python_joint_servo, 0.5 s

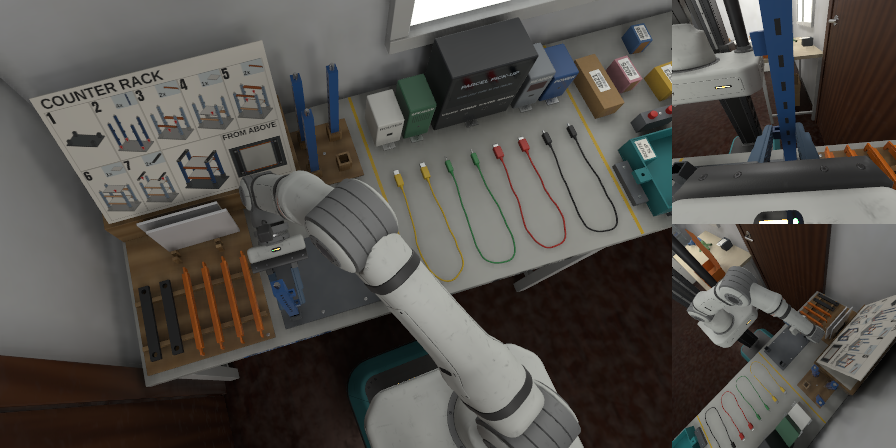R joints -25 58 88 28 99 16, 392 272 936, -93 7 -35, 7 100 0, 31. Torso joints 553. Camera 206 235 1894, 30 -10 -95, -35 -94 -1
arm.servo_j([-0.444, 1.016, 1.534, 0.488, 1.734, 0.286])
arm.gripper.move(0.031)
torso.move(0.553)

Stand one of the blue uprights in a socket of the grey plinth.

arm.servo_j([-0.443, 1.042, 1.526, 0.486, 1.719, 0.277])
arm.gripper.move(0.000)
